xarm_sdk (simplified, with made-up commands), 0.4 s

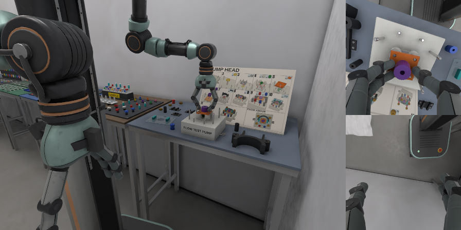R 182 -290 137, 0 0 -100, 0 100 0, 126, tips 0 -75 146, 12 74 147, -12 74 147. L 290 314 115, 0 0 -100, -100 0 0, 30, tips 0 24 145, 12 -23 146, -12 -23 146. Base. Camera 392 -471 374, -28 89 -35, 95 30 -2
right.set_servo_cartesian([182.0, -289.7, 137.5, -180.0, -0.1, 180.0])
right.set_gripper_position(850)
right.move_thumb(0.0, -74.9, 145.6)
right.move_index(11.5, 73.6, 146.7)
right.move_middle(-11.5, 73.6, 146.7)
left.set_servo_cartesian([290.2, 314.4, 115.4, -180.0, 0.1, -90.2])
left.set_gripper_position(204)
left.move_thumb(0.0, 24.2, 145.0)
left.move_index(11.5, -23.1, 146.3)
left.move_middle(-11.5, -23.3, 146.4)
base.move(0.0, 0.0, 0.0)

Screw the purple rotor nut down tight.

left.set_servo_cartesian([290.6, 313.8, 115.1, -180.0, 0.1, -50.8])
left.set_gripper_position(155)
left.move_thumb(0.0, 20.2, 145.0)
left.move_index(11.5, -19.1, 146.3)
left.move_middle(-11.5, -19.3, 146.4)
base.move(0.1, 0.0, 0.0)
